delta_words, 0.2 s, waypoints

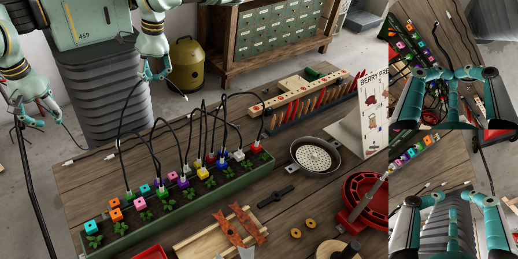R -393 512 573, 10 99 7, -90 6 42, 37, tips 0 -27 146, 23 13 147, -23 13 146. L -131 489 718, -13 99 -7, -52 -1 86, 3, tips 0 11 133, 6 -5 132, -9 -5 133. Base. Camera 802, 0 70 72, 100 0 0

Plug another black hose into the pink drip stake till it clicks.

R right 0 tipaway 0 open 1t500500500i500500500m500500500 L left 41 up 27 near 34 tipnear 1 ccw 3 tipleft 2 close 3t500493496i493505494m510505493 B500500500
